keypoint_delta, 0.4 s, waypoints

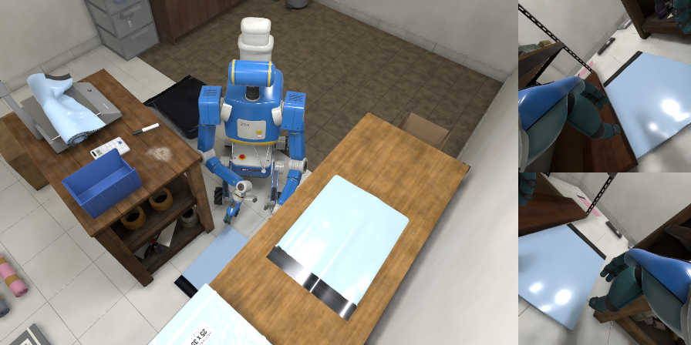R -131 1751 858, -9 99 -11, -62 -14 -77, 47, tips 15 16 124, 21 78 125, 4 78 125. L 37 1750 722, -9 99 -11, 62 14 77, 46, tips 15 -16 125, 21 -78 126, 4 -78 125. Base. Camera 1967, 1 83 56, 100 -1 0

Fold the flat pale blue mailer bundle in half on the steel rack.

R503630501497499496503500503t500500501i500500500m500500500 L503630502501502503495499496t500500500i500500500m500500500 B500500500
